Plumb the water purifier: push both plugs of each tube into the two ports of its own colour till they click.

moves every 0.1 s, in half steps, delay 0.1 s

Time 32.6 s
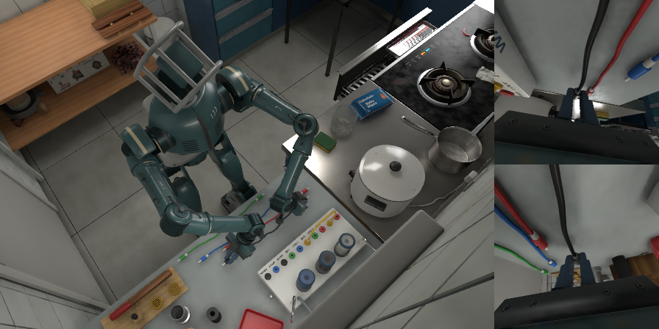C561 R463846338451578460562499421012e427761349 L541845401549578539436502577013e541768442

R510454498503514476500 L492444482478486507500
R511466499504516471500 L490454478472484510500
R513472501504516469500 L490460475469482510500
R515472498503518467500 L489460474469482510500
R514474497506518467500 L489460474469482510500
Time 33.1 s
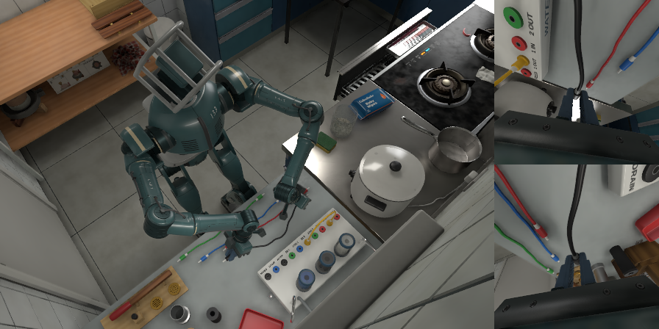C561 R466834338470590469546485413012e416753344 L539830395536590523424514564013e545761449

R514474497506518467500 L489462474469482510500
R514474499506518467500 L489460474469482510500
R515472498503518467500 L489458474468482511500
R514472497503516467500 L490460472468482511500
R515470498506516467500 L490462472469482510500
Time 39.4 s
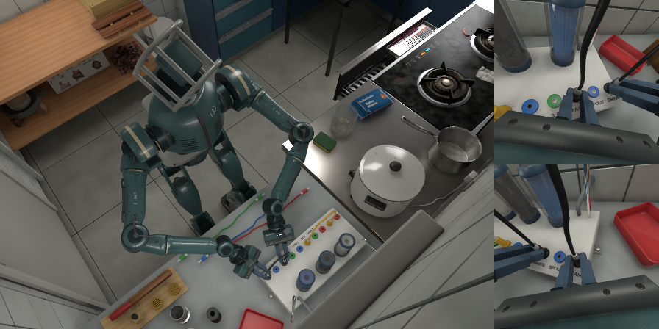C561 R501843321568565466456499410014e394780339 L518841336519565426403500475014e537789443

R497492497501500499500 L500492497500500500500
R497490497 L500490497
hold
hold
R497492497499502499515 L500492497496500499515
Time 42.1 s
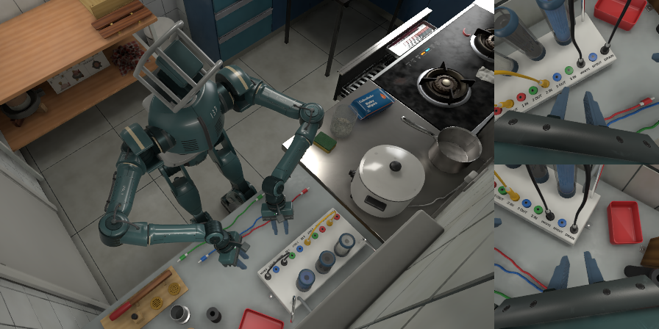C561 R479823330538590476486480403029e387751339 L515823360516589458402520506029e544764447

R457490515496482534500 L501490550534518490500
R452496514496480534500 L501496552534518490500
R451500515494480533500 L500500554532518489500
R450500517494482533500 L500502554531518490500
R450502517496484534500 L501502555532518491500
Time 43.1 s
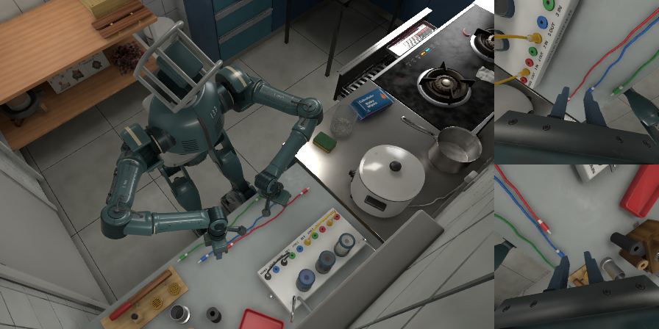C561 R454823338485595473534480408029e394743342 L516822389529595509417520552029e541756444

R462528509494482533500 L502528540531518490500
R465530509496482531500 L502530540531518490500
R465530509497482533500 L503532541532518489500e480502474
R465530509496482534500e532532497 L503532538532518489500e474490469
R469532507494482530500e531538496 L502534534529516492500e475498471
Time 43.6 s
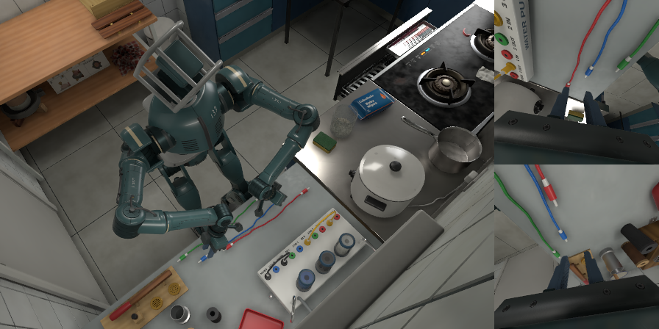C561 R443830341462586466554491416029e403747342 L517830400542586531429509570029e536757437

R473538508497486524500 L501538528525514493500
R482544508498490520500 L501546520518510495500
R490552505499494513500 L498550511511506497500
R497552503 L497550503
R502548504e514538499 L497548500
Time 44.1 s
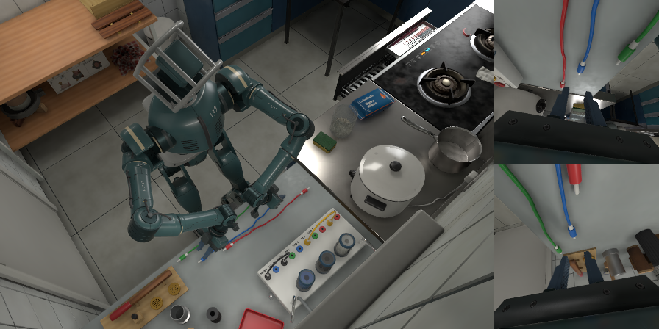C561 R438842343450576459563500423029e411756342 L517842405550577541437500578029e532764432

R503534503e503538497 L497536500
R501520501e497530497 L499522499
R500510500e499516499
Re500504500 L500502500
hold
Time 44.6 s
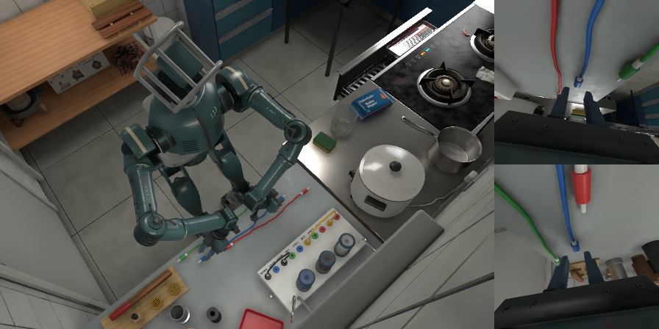C561 R439849343450577459563500422029e411762341 L516849405550577541437500577029e531768431

hold
hold
hold
R500504500 L499504499
R501512499 L499510499500502500500
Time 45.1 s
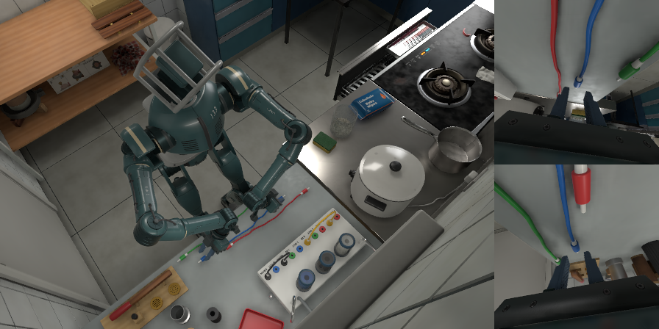C561 R439850343450577459563500422029e411762341 L516849405550577540437500578029e531768431

R501520499499502501500 L500518500
R500524500 L503524500
R499522499 L504524501
R497520497 L503520503
R497516497 L501514501
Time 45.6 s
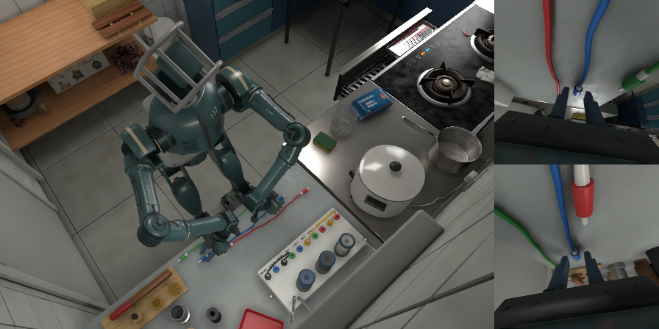C561 R438855343449576459562500422029e413766342 L517855405550577540437500578029e530771431

R499510499 L501510501
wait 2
L500500500
hold
R500500500500500500471 L500500500500500500471
hold
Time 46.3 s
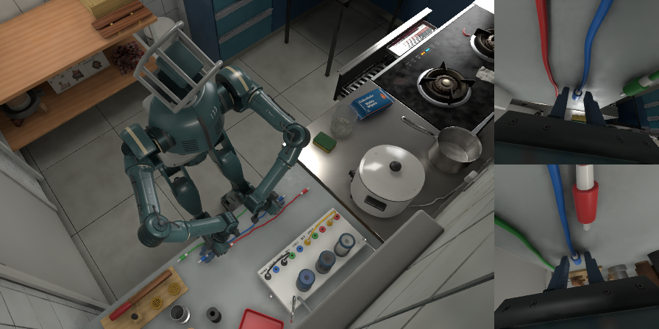C561 R438856342450576459563500422023e413767342 L517856405550577540437500578023e530772431

hold
hold
hold
hold
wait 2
R500488500 L500490500
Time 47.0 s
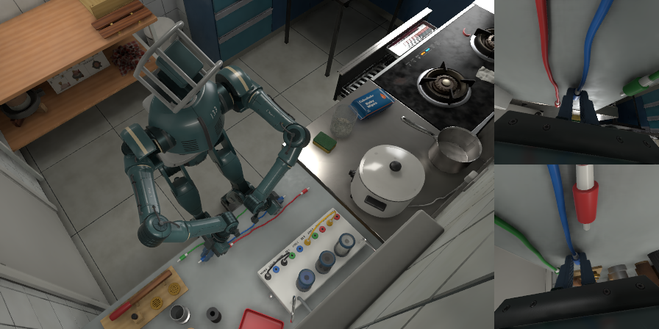C561 R438856342449576459563500422013e413767342 L517856405550577540437500578013e530772431

R500476500 L500476500
R500456500501502499500 L500454500497500500500
R503438500501502496500 L500440497496498502500
R510432498501506490500 L501434493492494503500
R513436498502510483500 L501438490485490505500
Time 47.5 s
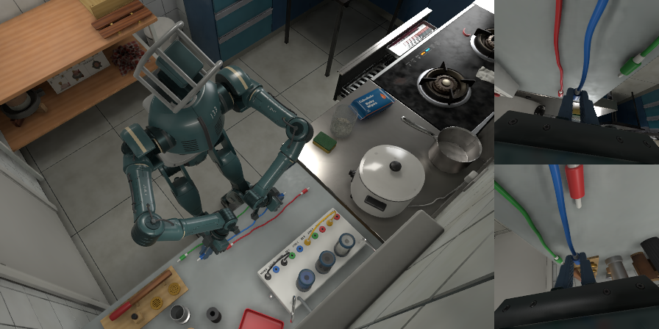C561 R439844342452578461561498421013e408759341 L517843405548579538436502577013e533764434

R518446498503512476500 L502448486478486507500
R523456499503516473500 L502460483472484510500
R527462497503518470500 L502466480469482510500
R527464497506518467500 L502468480469482510500
R527462497506516467500 L502466480469482510500
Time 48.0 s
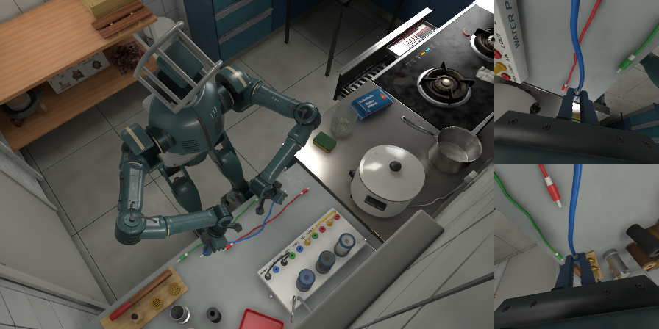C561 R446830342472591470544485412013e396752340 L518831400535591520424516563013e540756443

R527462497503516467500 L503466479469482510500
R530462497503518467500 L503466479469482510500
R528462496506518467500 L503466479469482510500
R528460496506518467500 L503466479469482510500
R528460496503518467500e465490503 L503464479469482510500
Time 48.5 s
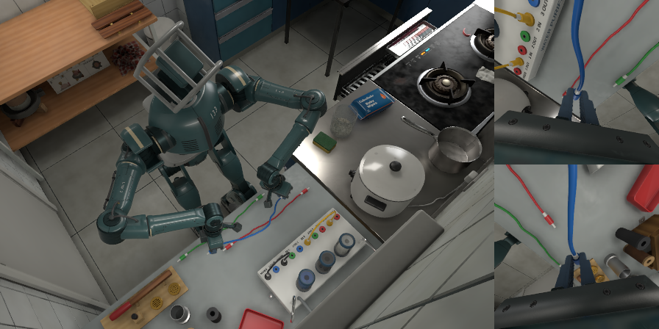C561 R453821341494597476525478406012e384750340 L518822394525597500413523545013e546753454

R531466496503516467500e468492503 L503464479468484511500
R534474496504516469500 L505466477468482511500
R539486495506518467500 L506472476469482510500
R542496495504518466500 L509480473469482510500
R545506495504518466500 L510492468469482510500
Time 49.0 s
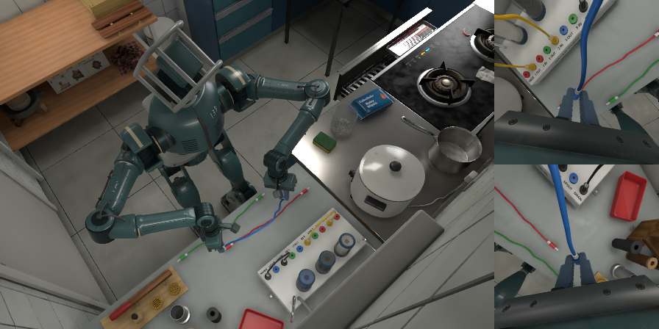C561 R463815339521595478502477403012e378751340 L520814388518595475405524522013e550753464

R549512496506516467500 L511502467469482510500e508514521
R549512496504516469500 L514510464469482510500e510516522
R548512495504518469500 L515514462469482510500
R551512495504518466500 L515516462469482510500
R549512493504518466500 L515516462468484509500
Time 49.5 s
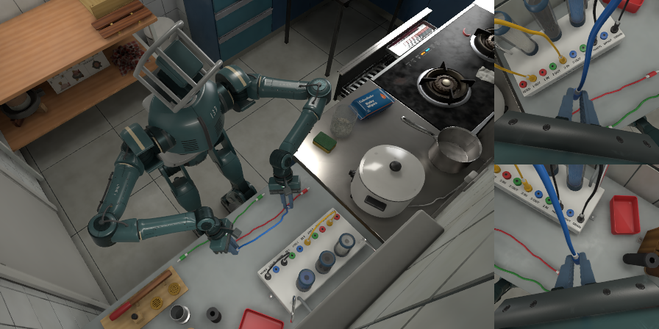C561 R476818338545586476480483404013e379757339 L523816378515586451402517500013e552758469

R549512493504518466500 L517514464466482510500
R549512493504516466500 L517514464468482511500
R546512494504516469500 L518514462469484510500
R545514492503516470500e517532496 L515516462471484508500
R545518489503514476500 L515522462476486508500
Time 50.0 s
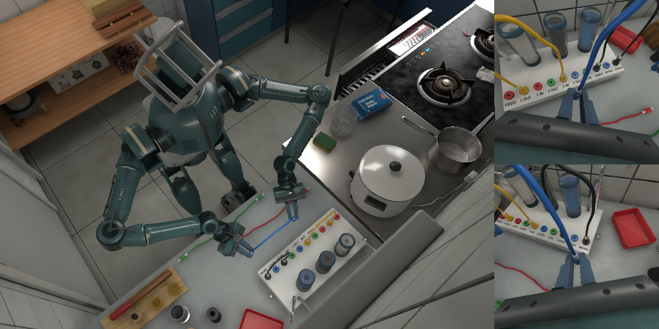C561 R489822336564570469461495408013e382766338 L528820368517570431402505481013e553769471

R543524488503510481500 L514528461482490505500e494534483
R542532484502506489500 L512534460490494502500
R539540484500502494500 L509540460496498502500
R533540484 L510540466
R528532487 L507532471499500499500
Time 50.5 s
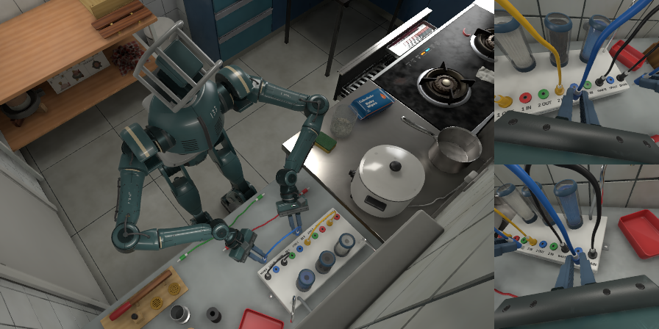C561 R501832331569565467457500410012e391775338 L531831356519565426403500476014e551778465

R519522491 L505522480
R513514495 L504514487
R506506497
hold
L500500500
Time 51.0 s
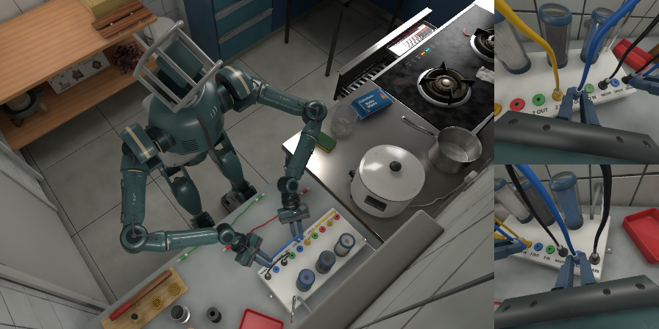C561 R503834330569565467457500410012e394777339 L532833354519564426403500475014e549780462

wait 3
R504500498 L501500496
R510502495 L501502490
R517506494 L505504483
R519508491501502499500 L506506478499500501500
R519510491 L506508478e493498480
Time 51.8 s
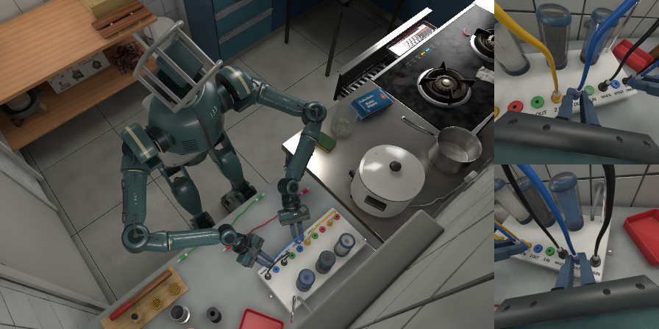C561 R506835329569564467456500410012e397778339 L533834351519564426403500475014e548781460

R517510494 L505512483
R510514495 L501514490
R504516498 L501518499501500501500
R500520500e507500501 L501518501
R500520500500500503500e507498501 L500520503503500500500
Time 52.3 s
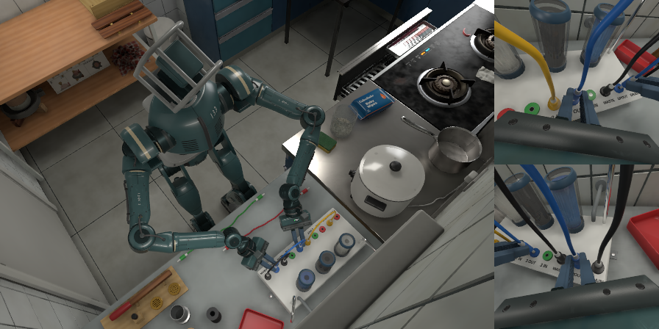C561 R508839328569564467456501410013e400780340 L534838348518564426403499475014e547782457

R497520500502500504500e506508503 L500520503504500501500
R496520499e501506501 L500520503
R496518499502500504500e500500500
Re504504501
hold
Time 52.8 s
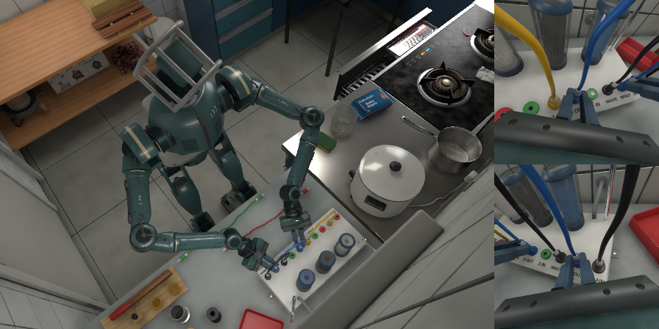C561 R508841328569564467457500410013e400780340 L534839348518564426403499476014e547782457

hold
R496522499 L499522504507498501500
R494530500503502506500 L500532506
R494538500503502508500 L500538506509500502500
R493546499505502510500 L502546507510500504500
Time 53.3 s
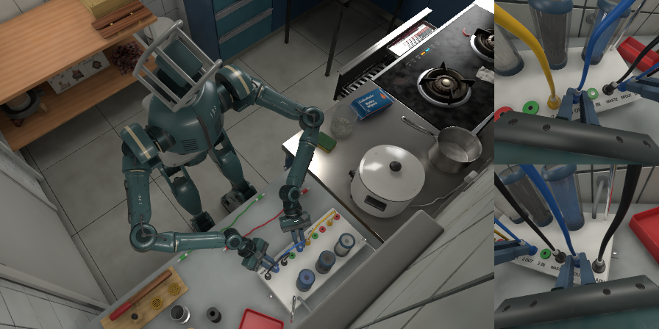C561 R508841328569564467456500410013e401782340 L534841349519565426403500475014e546783456

R492550500506502511500 L502546507511500502500
R489550501 L500552508
R489552501 L500554508
R489554501506500514500 L502556510513498504500
hold
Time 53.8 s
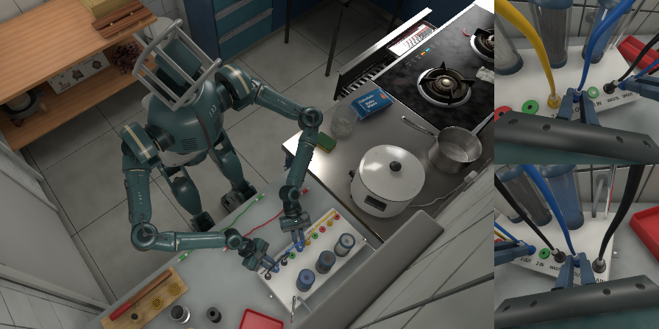C561 R509842328569564466456500410013e401783341 L534841349519564426403500475014e546784456

hold
L500556508
hold
R489548501506502511500 L500552508
R492534500506502508500 L500536506510500504500
R494516500504502504500e501494499 L500518503506500503500
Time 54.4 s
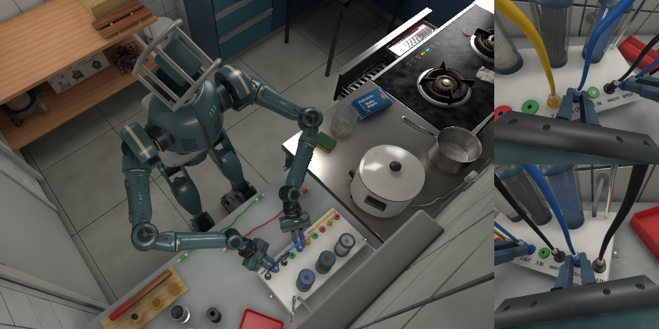C561 R509843328569564466457499410014e401783341 L534841349519565426403500475014e546784456

R496504499503500503500 L500504500501500501500
R499494499503500500500 L500492497499500501500
R499490499 L500490497
hold
R499490499499500499500
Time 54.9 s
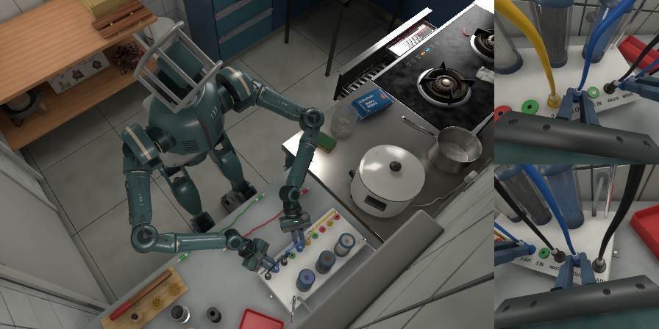C561 R509843328569565467456501410014e400781340 L534841348519565427403499475014e547784457

hold
hold
R499492499499500499515 L500492497497502497515
R499494499 L499494499
R497496500 L499496499499500499500
L500508503
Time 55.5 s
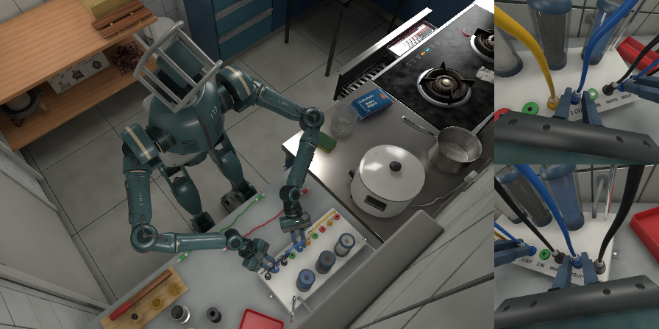C561 R508841327569564467457500410028e400781340 L533840348519564426403500476028e547783457

hold
hold
hold
hold
hold
hold
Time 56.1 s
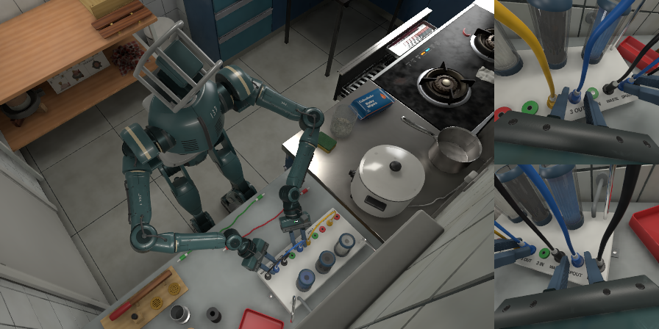C561 R508842328569564467457500410029e400781340 L534841348519565426403500475029e547784457

L500502500
hold
L500502500
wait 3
R494496503 L497496506
R487490505 L496488513e508486510
R476478508500500503500 L494478524503500500500
R465470514500498506500 L489472533506502500500
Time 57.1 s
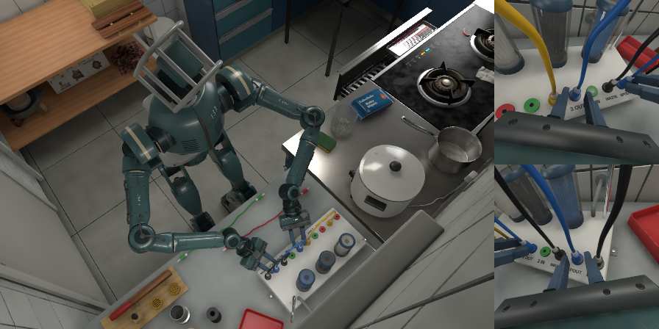C561 R506840329568565467457500410029e397780340 L533838351519565427403500475029e548781459

R455464516498494511500 L483468539511506497500
R451462515497490519500 L481464539517510494500
R448462512497486527500e478432494 L478466536524514492500
R447462511496482531500e481426497 L476470535531518490500e503464497
R445464510496480534500 L473472535534518490500
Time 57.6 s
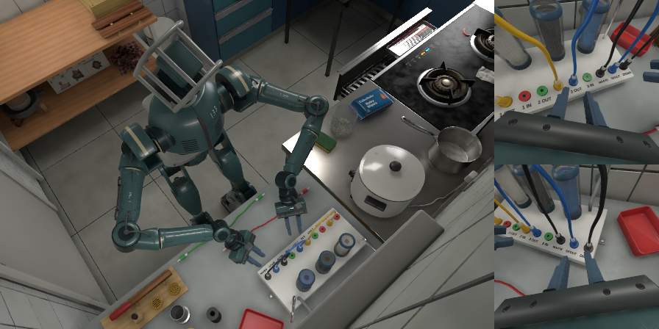C561 R491828333556578472469489406029e390765338 L527829363516578440401511489029e550771462

R442466510496482534500 L472472534534518490500
R442468510496482534500e489472503 L475470534534518490500e490426478
R441474508495482536500e486460506 L473472535534520490500e489430476
R437482510496480534500e489456506 L472476537534518490500e486452479
R435488509496482534500 L471486541532518491500e486466479
